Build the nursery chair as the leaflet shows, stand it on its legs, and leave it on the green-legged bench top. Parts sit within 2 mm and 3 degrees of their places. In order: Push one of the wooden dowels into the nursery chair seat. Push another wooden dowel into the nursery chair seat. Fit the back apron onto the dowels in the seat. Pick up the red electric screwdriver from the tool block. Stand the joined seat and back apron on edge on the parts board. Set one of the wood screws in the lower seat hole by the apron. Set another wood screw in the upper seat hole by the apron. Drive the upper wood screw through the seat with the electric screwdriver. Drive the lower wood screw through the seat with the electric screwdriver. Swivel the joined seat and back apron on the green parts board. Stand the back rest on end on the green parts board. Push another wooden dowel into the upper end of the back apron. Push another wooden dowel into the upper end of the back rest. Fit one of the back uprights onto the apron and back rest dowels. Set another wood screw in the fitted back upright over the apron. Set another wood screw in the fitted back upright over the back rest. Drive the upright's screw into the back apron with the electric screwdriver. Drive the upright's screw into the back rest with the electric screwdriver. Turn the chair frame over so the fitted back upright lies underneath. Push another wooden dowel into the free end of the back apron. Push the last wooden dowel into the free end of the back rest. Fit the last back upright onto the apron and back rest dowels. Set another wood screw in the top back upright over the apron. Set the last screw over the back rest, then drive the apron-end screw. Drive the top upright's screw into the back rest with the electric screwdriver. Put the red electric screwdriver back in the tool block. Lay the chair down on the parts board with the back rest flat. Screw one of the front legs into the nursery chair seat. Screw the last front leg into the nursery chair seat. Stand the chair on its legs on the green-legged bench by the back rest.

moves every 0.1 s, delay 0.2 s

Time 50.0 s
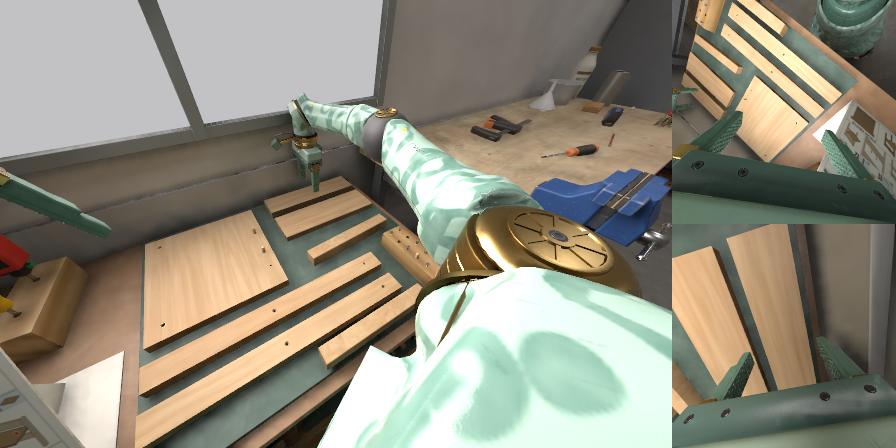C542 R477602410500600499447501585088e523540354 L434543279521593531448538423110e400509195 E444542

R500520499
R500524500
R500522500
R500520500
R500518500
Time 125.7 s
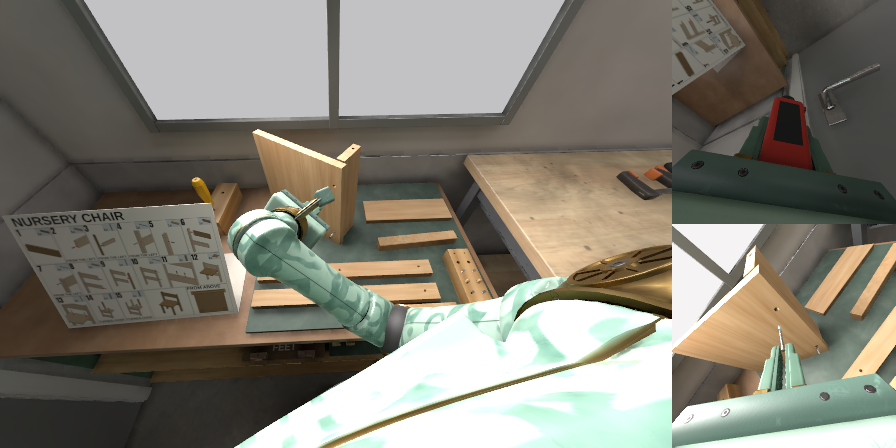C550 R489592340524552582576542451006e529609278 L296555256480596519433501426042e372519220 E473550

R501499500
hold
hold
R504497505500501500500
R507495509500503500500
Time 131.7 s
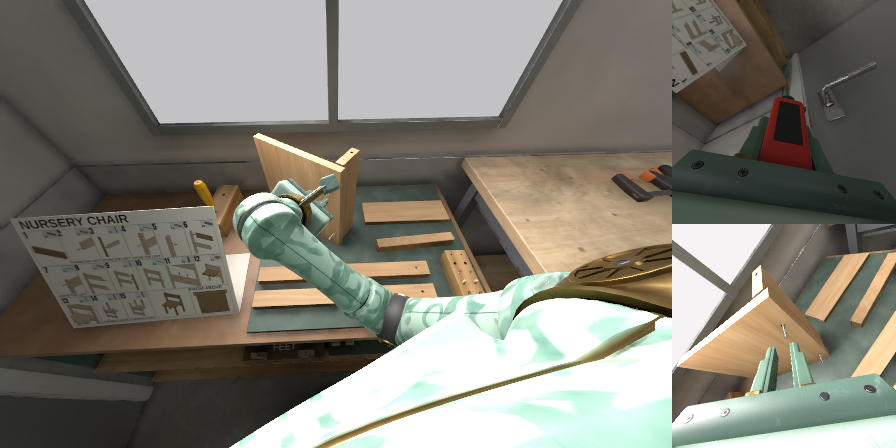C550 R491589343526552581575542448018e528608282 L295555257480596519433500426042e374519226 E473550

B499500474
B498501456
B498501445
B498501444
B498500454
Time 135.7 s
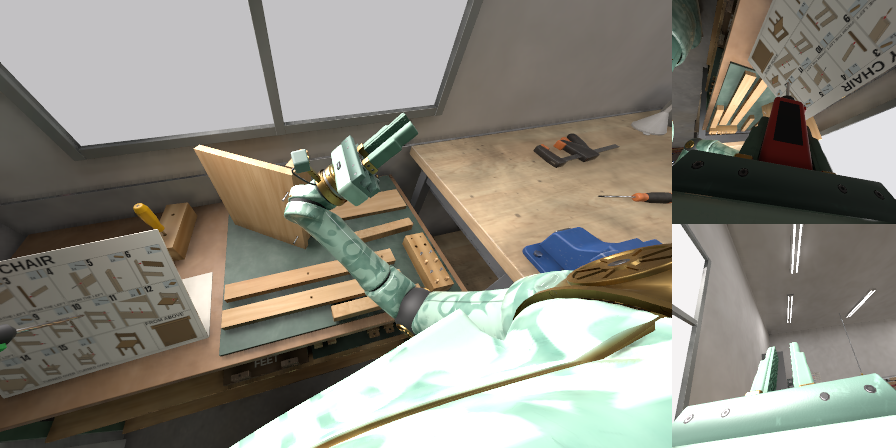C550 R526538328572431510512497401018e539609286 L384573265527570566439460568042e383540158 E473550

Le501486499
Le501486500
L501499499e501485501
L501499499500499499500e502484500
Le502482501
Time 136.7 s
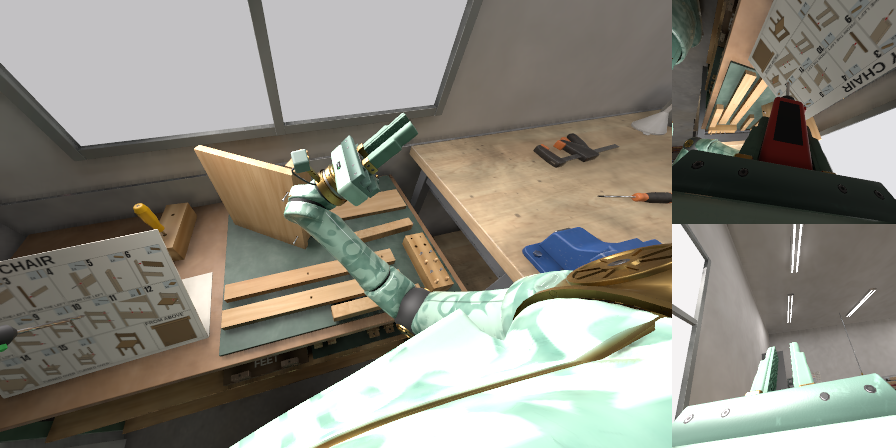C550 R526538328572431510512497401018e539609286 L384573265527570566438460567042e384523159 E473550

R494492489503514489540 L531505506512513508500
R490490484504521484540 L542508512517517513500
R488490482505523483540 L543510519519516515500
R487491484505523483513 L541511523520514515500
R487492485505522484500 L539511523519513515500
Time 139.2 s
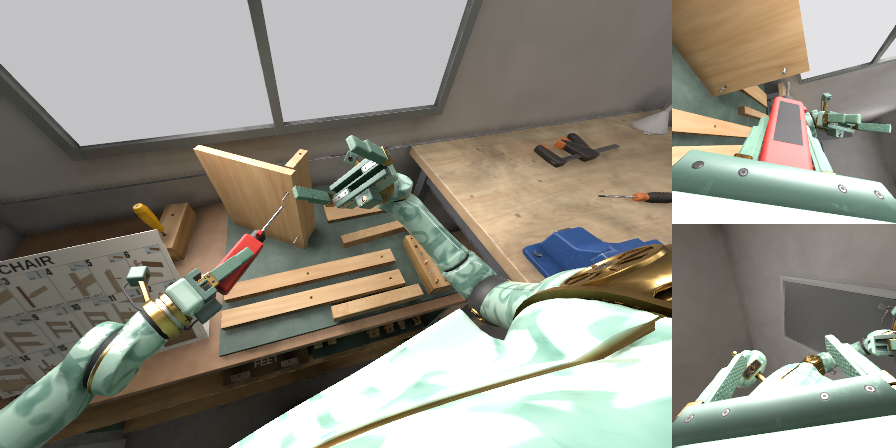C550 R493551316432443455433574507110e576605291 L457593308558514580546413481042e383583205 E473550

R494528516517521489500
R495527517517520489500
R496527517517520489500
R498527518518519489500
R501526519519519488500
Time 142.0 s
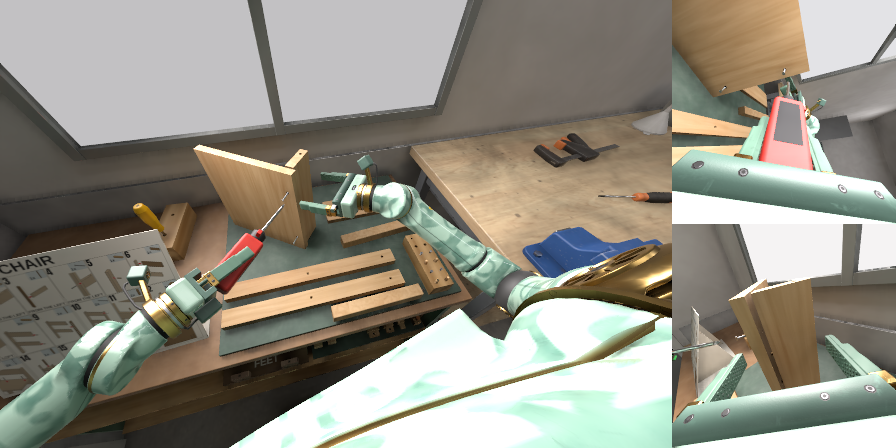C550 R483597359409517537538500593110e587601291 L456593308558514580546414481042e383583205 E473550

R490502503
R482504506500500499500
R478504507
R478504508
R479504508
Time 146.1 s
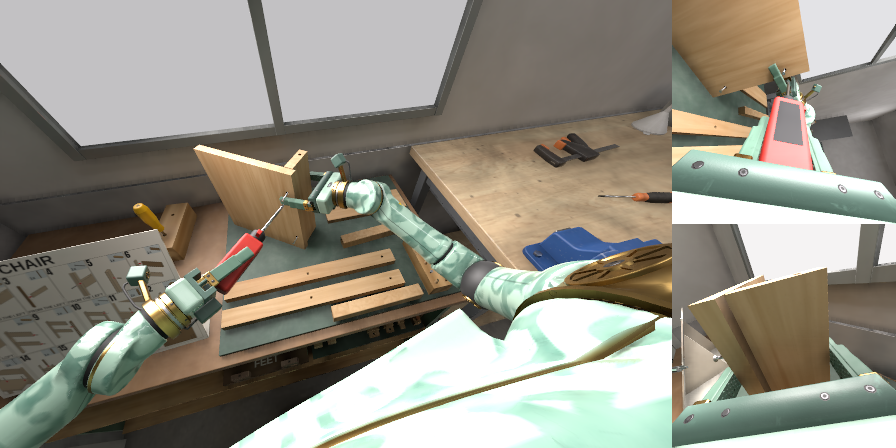C550 R469600364409517537537500593098e573603297 L456593308558514580546414481042e383583205 E473550

hold
hold
hold
hold
hold
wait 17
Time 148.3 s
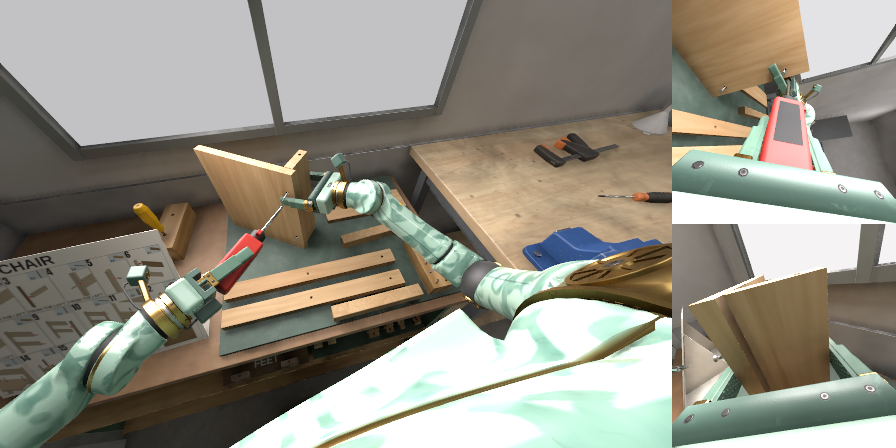C550 R469600364409517537537500593098e573603298 L456593308558513580546414481042e383583205 E473550

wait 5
L497502504
L494505508
L495505510e499499507
L497503508e501500506
L500501505e502502505
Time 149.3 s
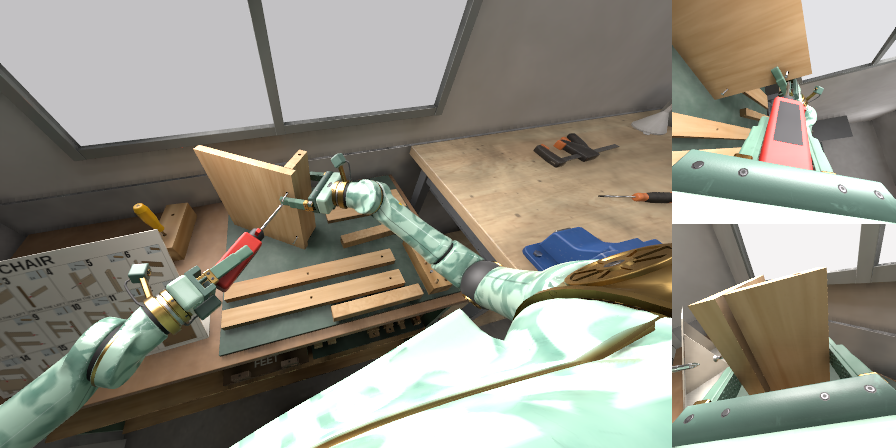C550 R469600364409517537537500593098e573603298 L455594310558513580546414481042e382582207 E473550

L502500504e503503504
L503500503e504505503
L504499503500501500500e504505503
L503499504
L503499505
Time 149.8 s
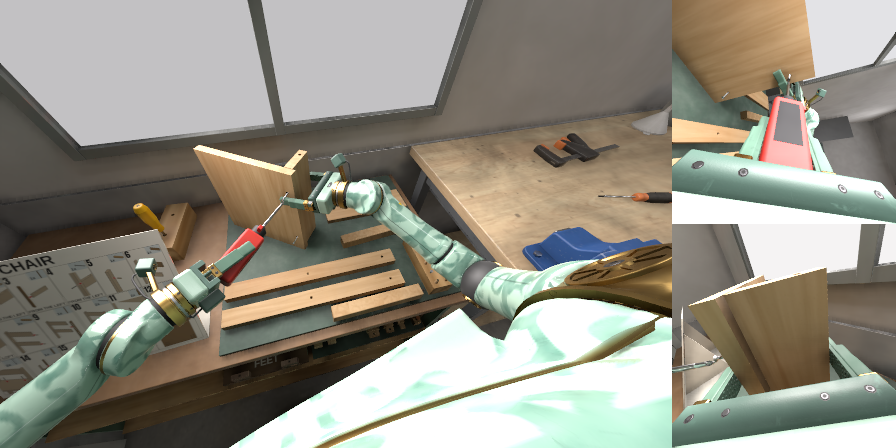C550 R469600364409517537537500593098e573603298 L455595313558513580546414481042e383584209 E473550

L502499505
L502499505
L502499506
L503498506
L503498506
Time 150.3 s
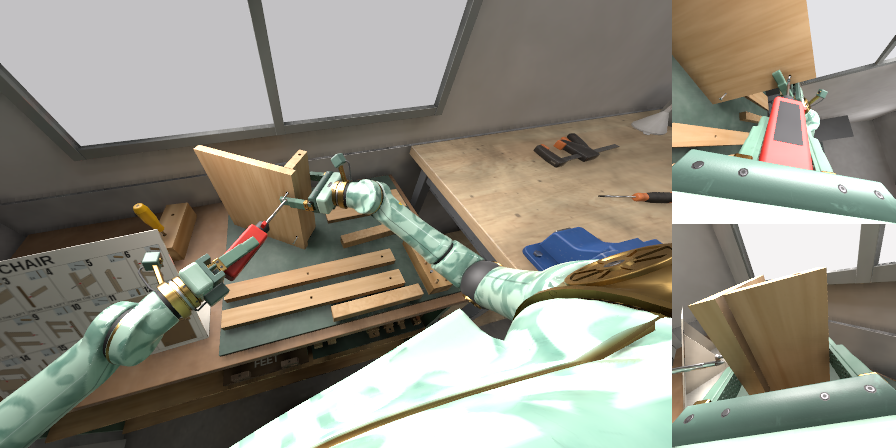C550 R469600364409517537537500593098e573603298 L456595316559514580546414481042e384585212 E473550

L502498505
L501499503
hold
hold
L500499499
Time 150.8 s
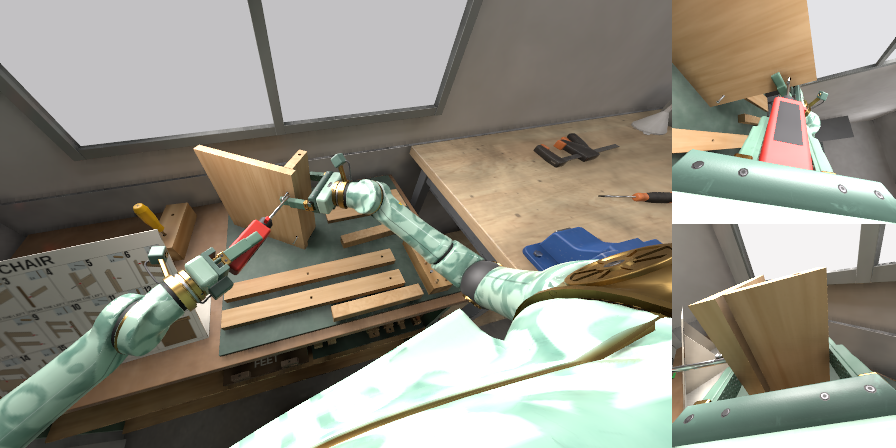C550 R469600364409517537537500593098e573603298 L457595319559514580546414481042e385586215 E473550

hold
hold
L501499501
L502499503
L503499505
L503499506
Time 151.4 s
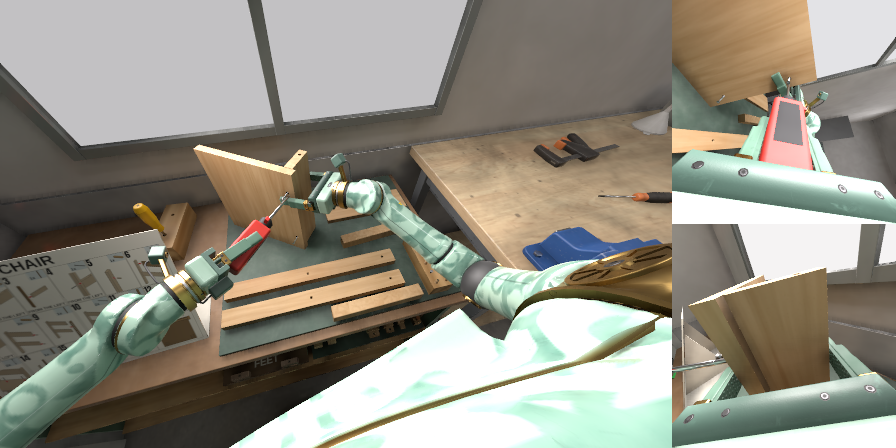C550 R469600364409517537537500593097e573603298 L457595319559514580546414481042e386586215 E473550

hold
R499500497501500500500 L503499505
hold
hold
L502498505
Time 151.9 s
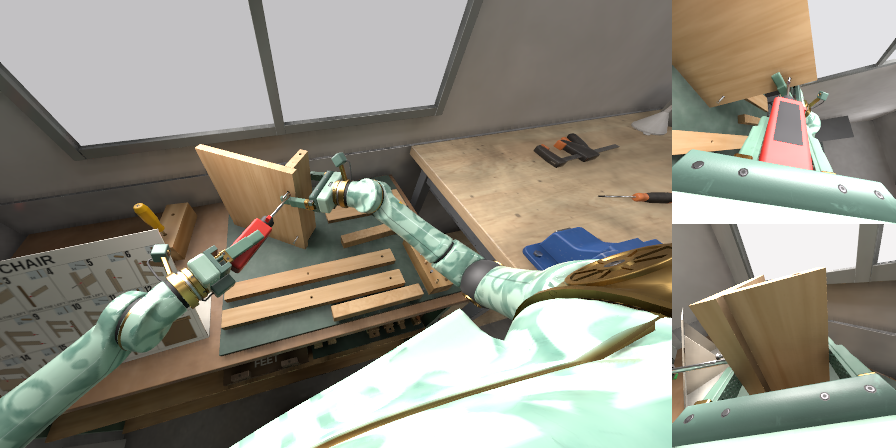C550 R470600365409517536537501593097e573602298 L458595320559514580546413481042e386586216 E473550

hold
R499500497
L504498506
L504497508
L505497508
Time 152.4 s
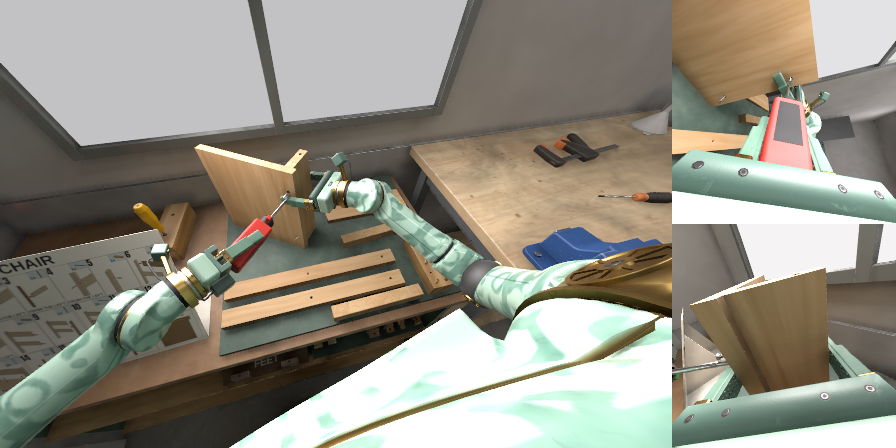C550 R470600365408517536537501593097e573602298 L458595320559515579547413482042e386585216 E473550

L505497508
hold
L504497507
hold
hold
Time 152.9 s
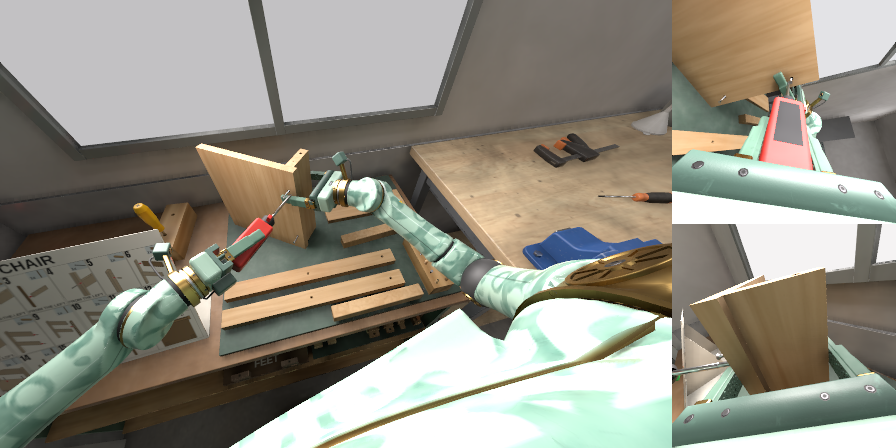C550 R470600366408517536537502593096e573602298 L458596321559515579547413482042e386586217 E473550

hold
L504497508
L505497509
hold
hold
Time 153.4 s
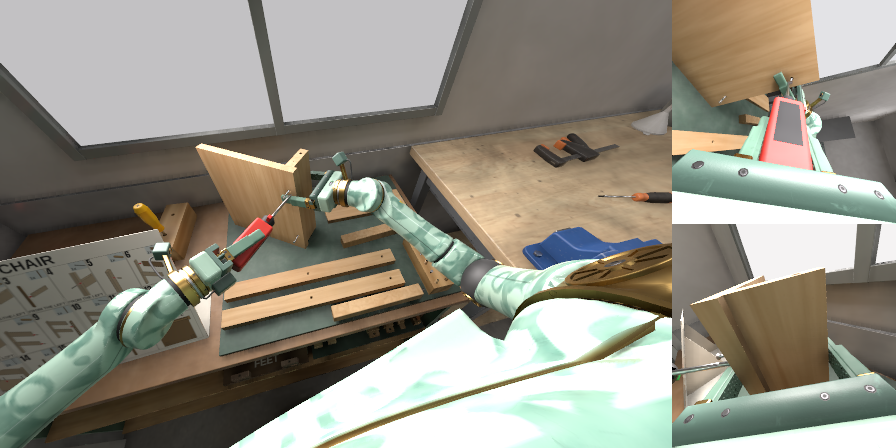C550 R470600366408517536537502593096e573602298 L458596321559515579547413482042e386586217 E473550

hold
hold
hold
L505497509
hold
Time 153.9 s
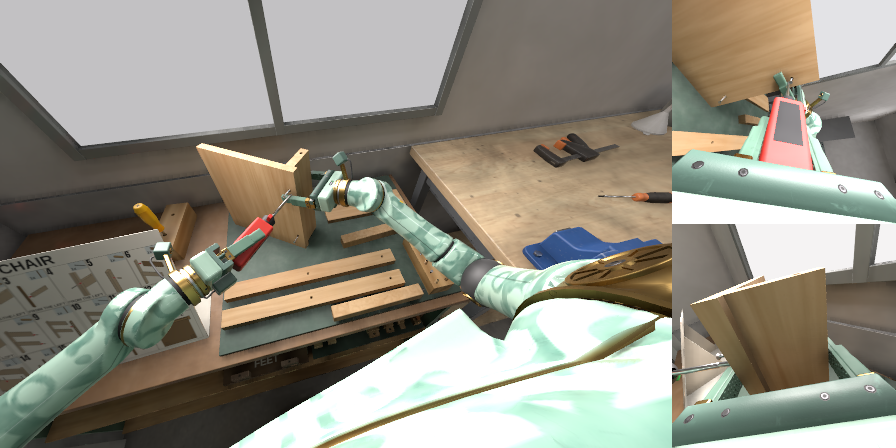C550 R470600366408517536537502593096e574602298 L458596321559515579546413482042e386586217 E473550

hold
hold
hold
L505496509
hold
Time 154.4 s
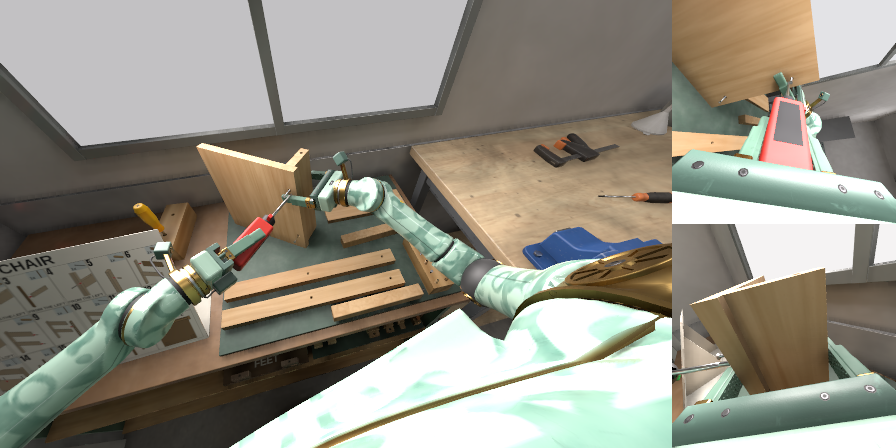C550 R470600366408517537537502593096e574602298 L458596321559515579547413482042e386586217 E473550

hold
L505497509
hold
L506497509
hold
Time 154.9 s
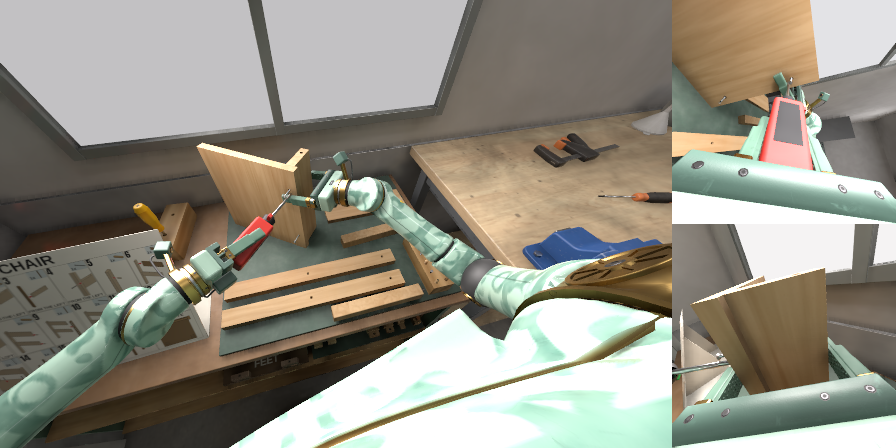C550 R470600366408517537537502593096e574602298 L458595321559515579546413482042e386586218 E473550

hold
hold
L505497510
hold
hold
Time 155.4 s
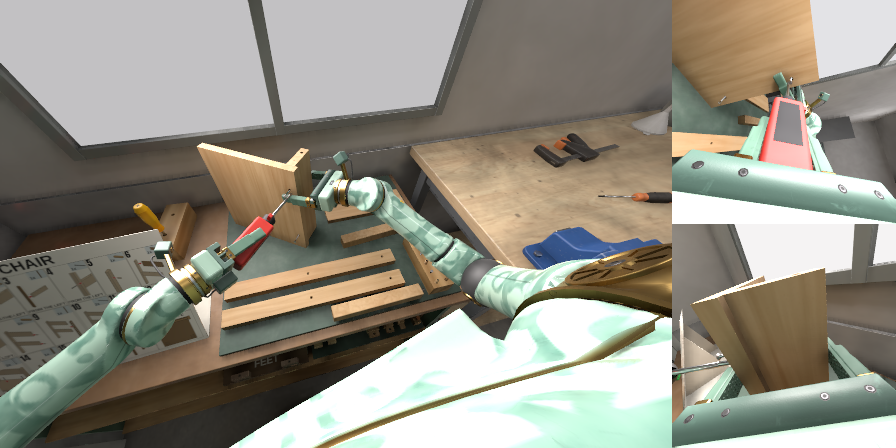C550 R470600366409517537537502593096e574602298 L458596321559515580546413482042e387586218 E473550

L506497510
hold
hold
hold
L506497510
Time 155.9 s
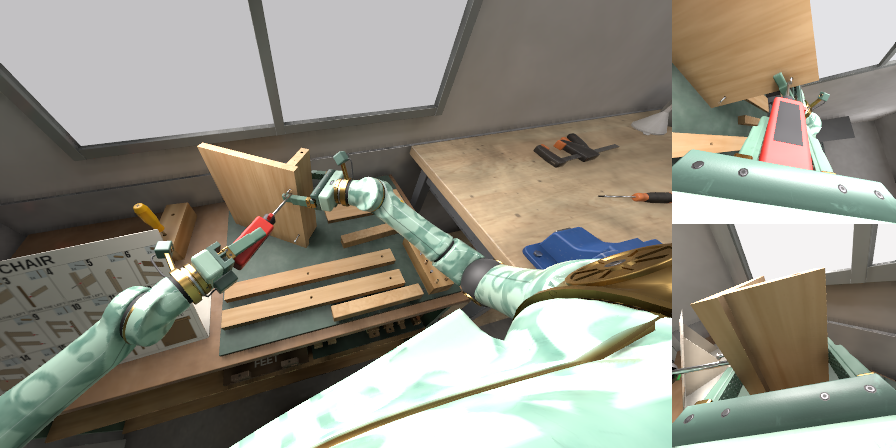C550 R470600366409517537537502593096e574602299 L458595322559515580546413481042e387586218 E473550

hold
hold
hold
L506497511
hold
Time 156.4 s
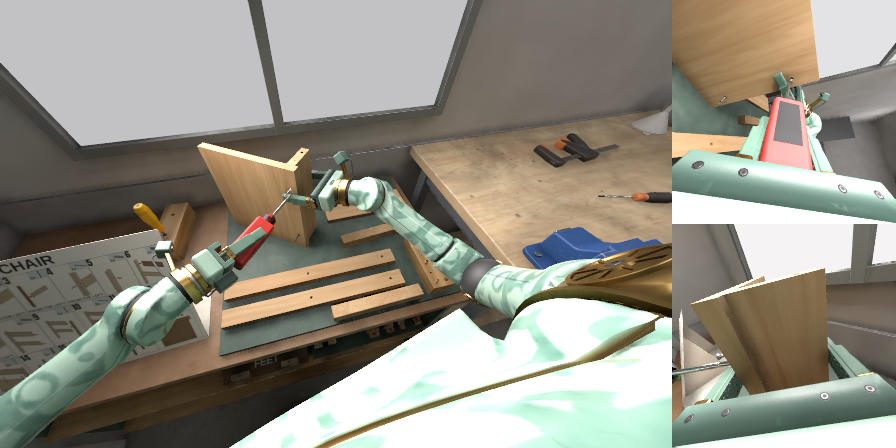C550 R470600366409517537538502593096e574602299 L458596322559515580546413482042e387586218 E473550

hold
hold
hold
L506497511
hold
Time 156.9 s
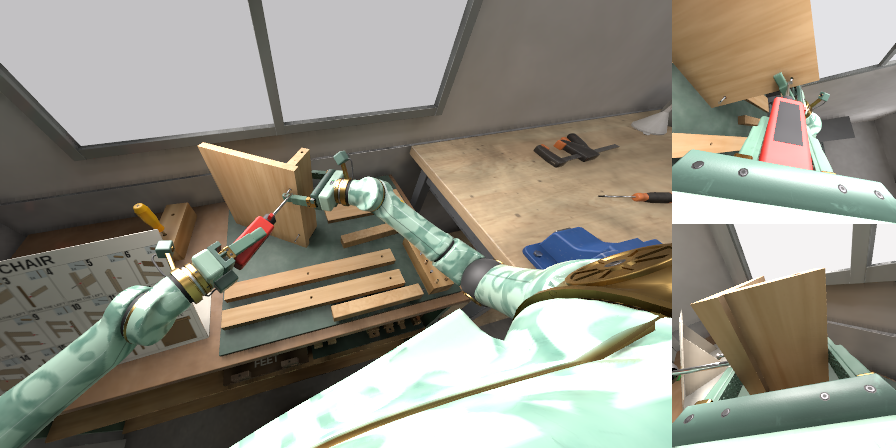C550 R471600367409517537538502593095e574602299 L459596322559515579546413482042e387586218 E473550

hold
hold
L506497511
hold
L507496512
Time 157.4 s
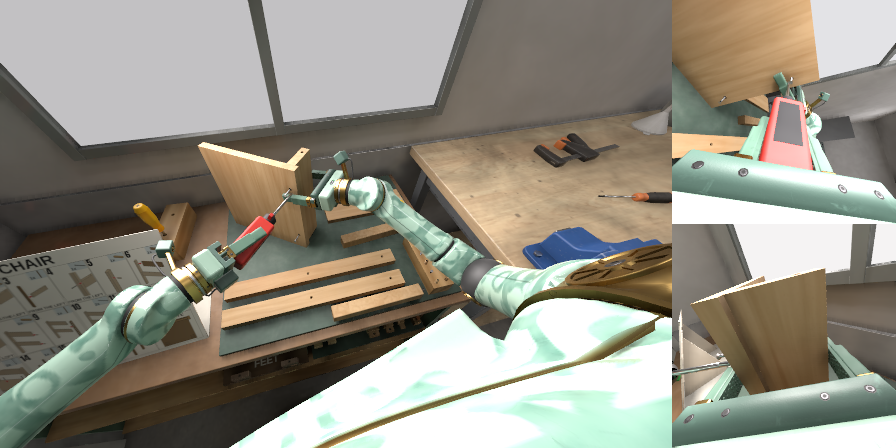C550 R471600367409517537538502593095e574602299 L459596322559514579546413481042e387586218 E473550

hold
hold
hold
hold
L506497512
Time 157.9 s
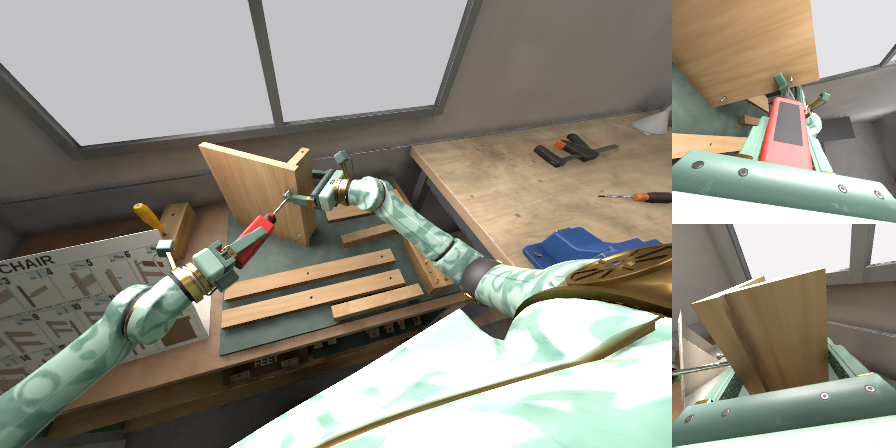C550 R471600367409517537538502593095e574602299 L459595322559515580546413482042e387586219 E473550

hold
hold
L507497512
hold
L507497512
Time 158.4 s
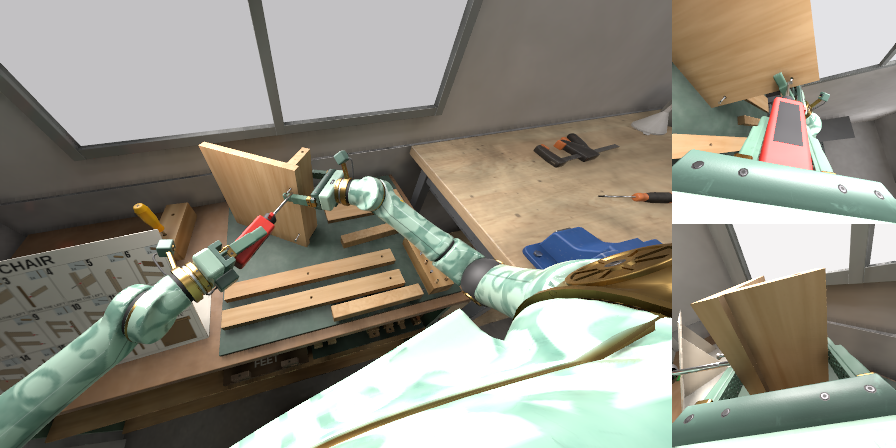C550 R471600367409517537538502592095e574602299 L459596322559515579546413482042e387586219 E473550

hold
hold
hold
L507497513
hold
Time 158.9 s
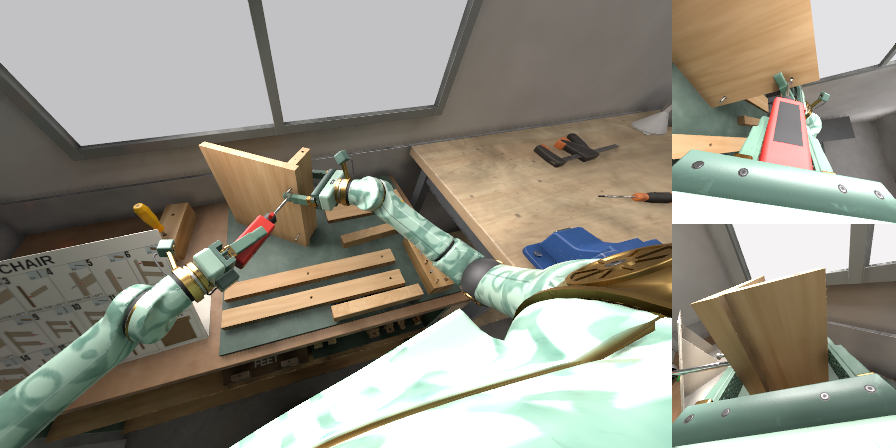C550 R471600367409517537538502592095e574602299 L459596322559515580546413482042e387586219 E473550

hold
hold
hold
L507497513
hold
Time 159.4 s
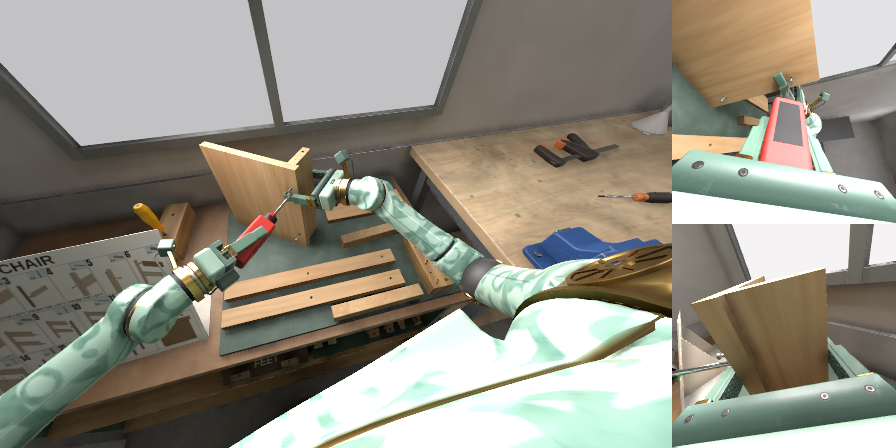C550 R471600367409517537538502592095e574602299 L459596323559514579546413481042e387586219 E473550

hold
L507497513
hold
hold
L507497513
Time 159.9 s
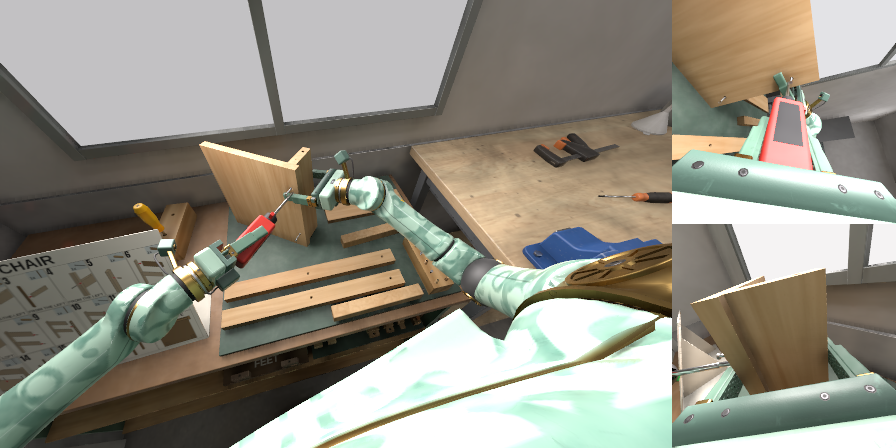C550 R471600367409517538538502592095e574602299 L459596323559514579546413481042e387586219 E473550

hold
L507497514
hold
hold
hold
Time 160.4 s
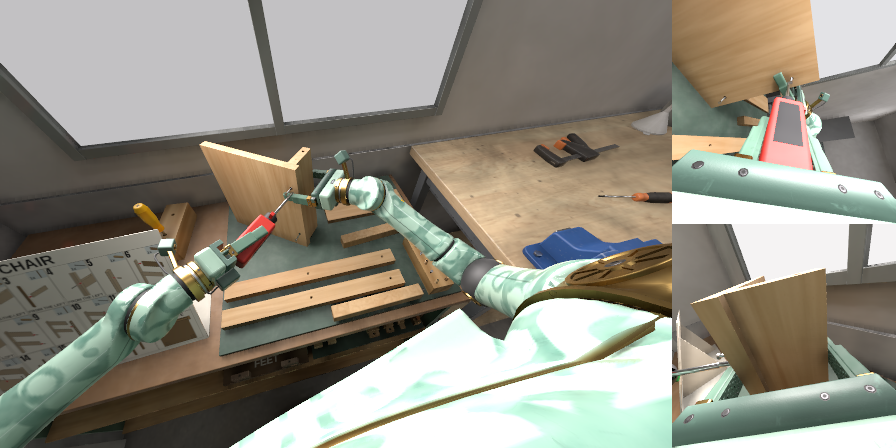C550 R471600368409517538539502592095e574602299 L459596323559514579546413481042e387586219 E473550

hold
L507497511
L506497510
L505497509
L505497508
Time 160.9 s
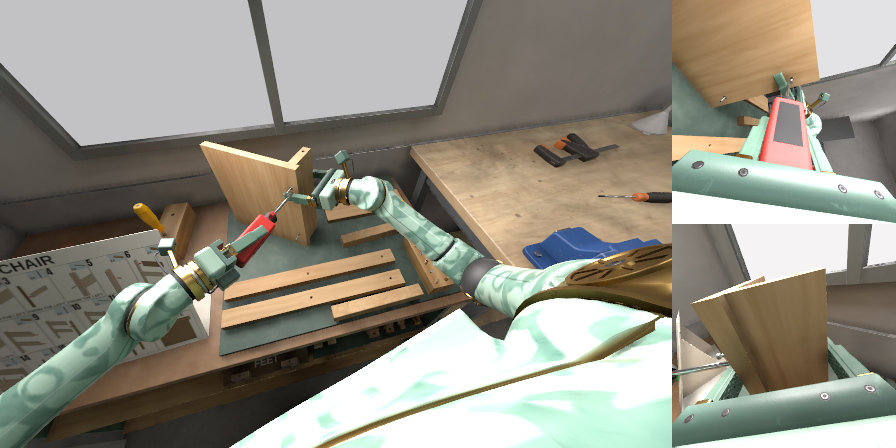C550 R471600367409517538539501592095e574602298 L459596323559515579546413482042e387586219 E473550

L505496507
L504497507
L504497507
L504497507
hold
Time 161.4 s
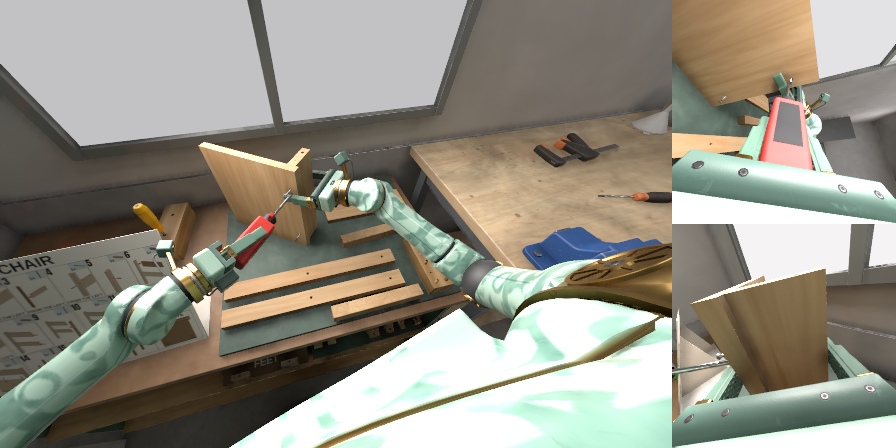C550 R471600367409517538539500592095e574602298 L459596322559515580547413482042e387587218 E473550

hold
L505498508
hold
hold
hold
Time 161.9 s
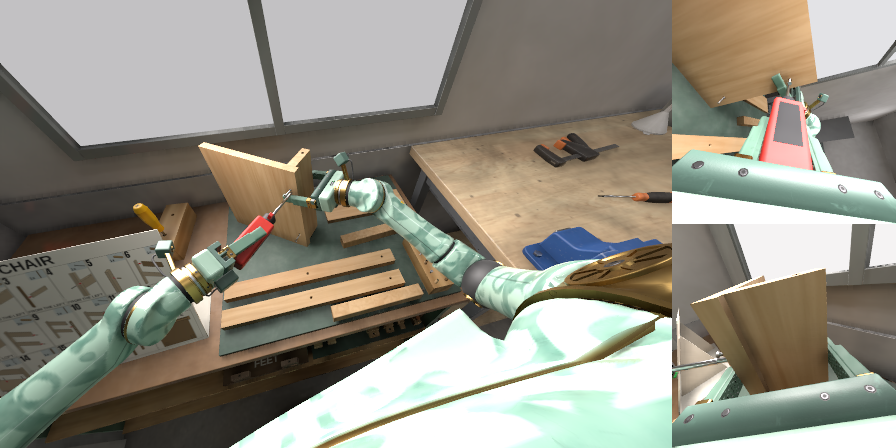C550 R471600366409517538539500592095e574602298 L459595322559514580546414481042e387587218 E473550

L505499509
hold
hold
hold
L505499509
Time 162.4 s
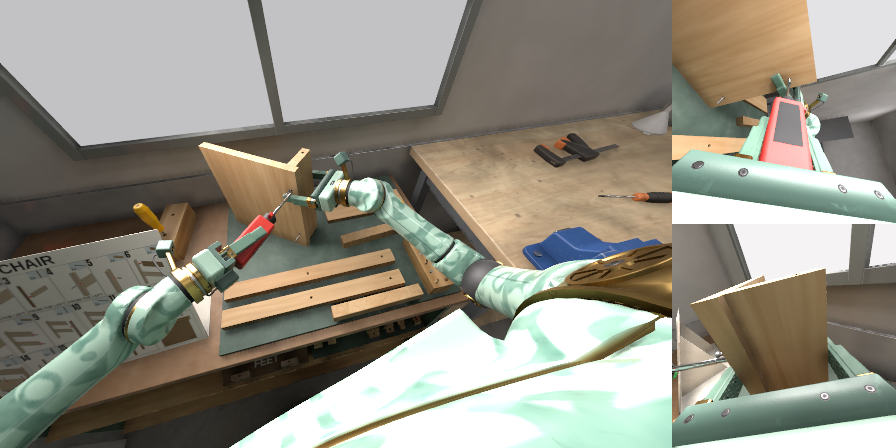C550 R471600367409517538539500592095e574602298 L459595322559513580546414480042e387587218 E473550

hold
hold
hold
L505498510
hold
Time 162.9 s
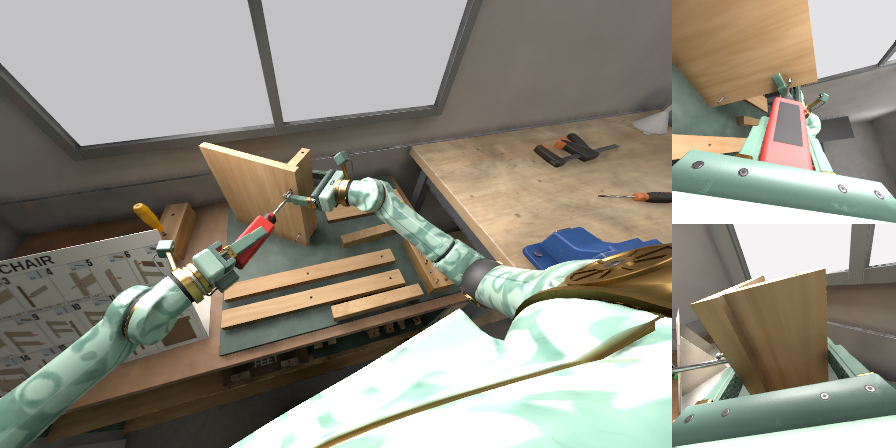C550 R471600367409517538539500592095e574602298 L459595322559514580546413481042e387587218 E473550

hold
hold
L506498510
hold
hold
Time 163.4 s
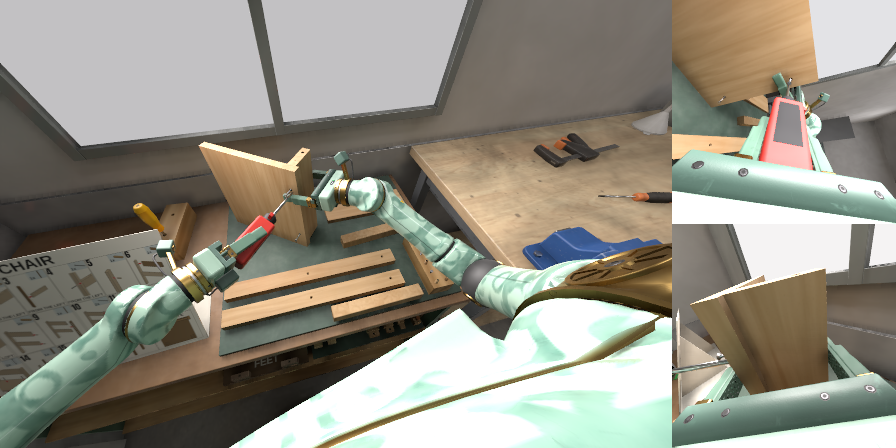C550 R471600367409517538539500592095e574602298 L459595322559514580546413481042e387587218 E473550

hold
L506498510
L506497511
hold
hold
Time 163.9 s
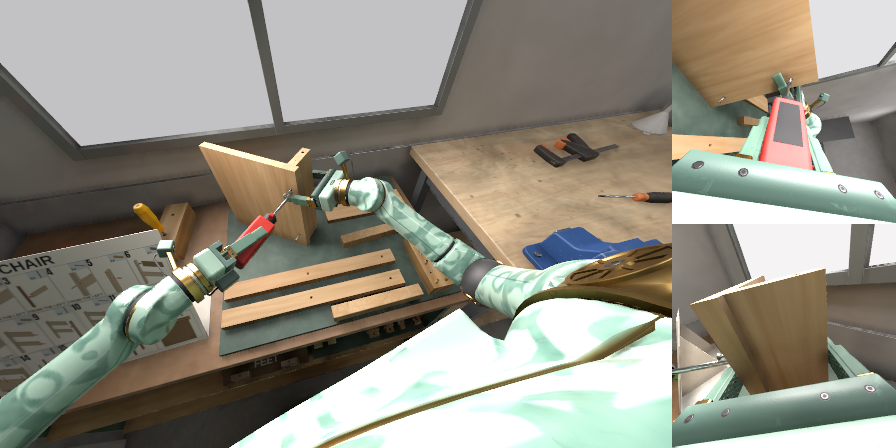C550 R471600367409517538538500592095e574602298 L459596322559514580546413481042e387587218 E473550

hold
hold
L506498511
hold
L507498511
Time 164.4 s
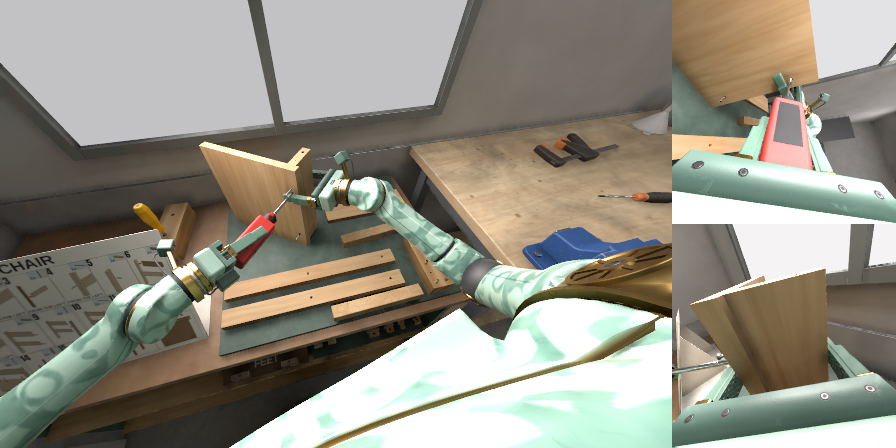C550 R471600367409517538539500592095e574602298 L459595322559514580546413481042e387587219 E473550

L507497511
R493500488
hold
L507498512
hold
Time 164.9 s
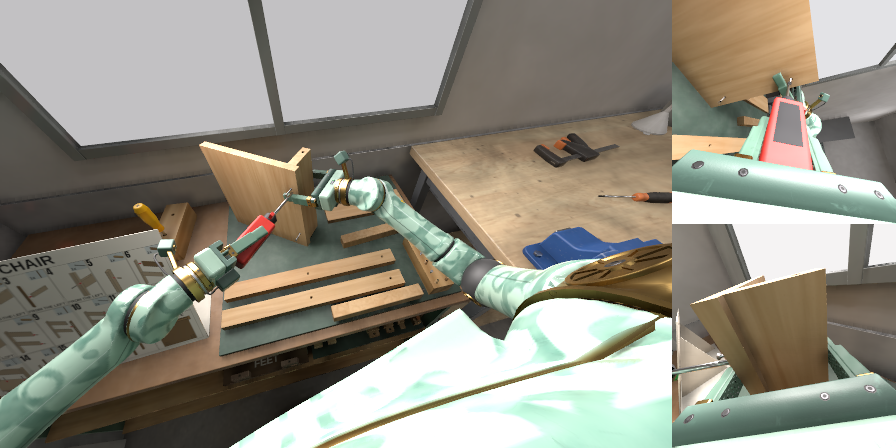C550 R471600367409517538539501592095e574602298 L459595323559514580547413481042e387587219 E473550

hold
hold
hold
L507497512
hold
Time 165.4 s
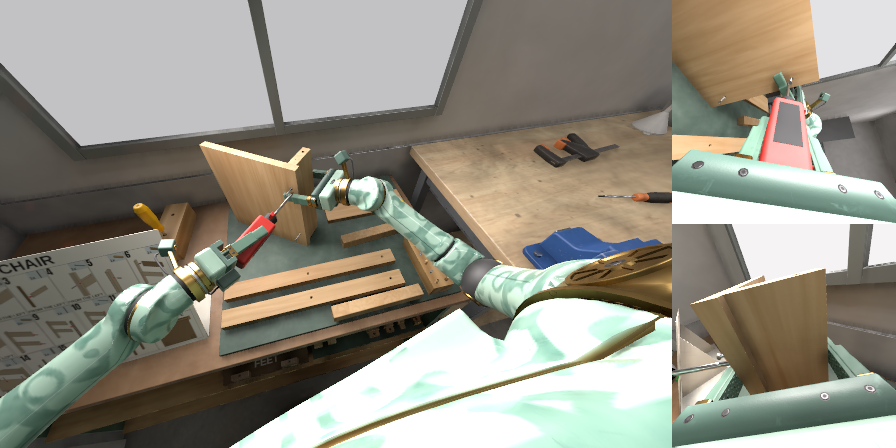C550 R471600367409517538539501592095e574602298 L459596323559514580546413481042e387587219 E473550

hold
L507496512
hold
L507497513
hold
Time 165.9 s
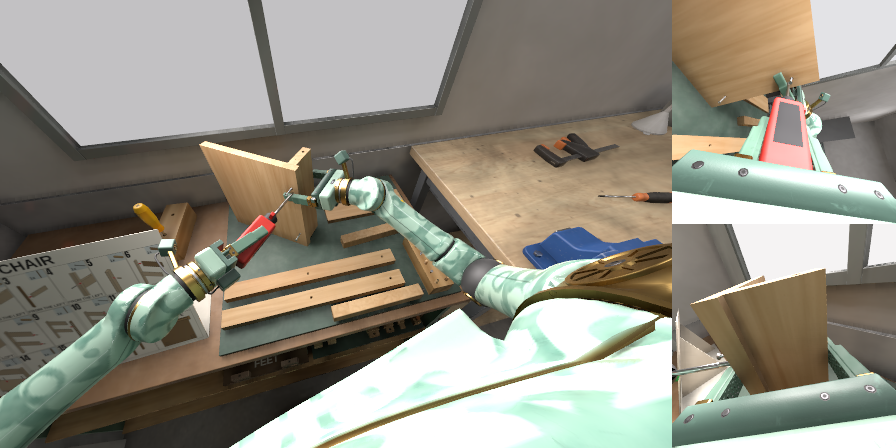C550 R471600367409517538539501592095e574602299 L459596323559515580546413482042e387587219 E473550

hold
hold
hold
L508497513
hold
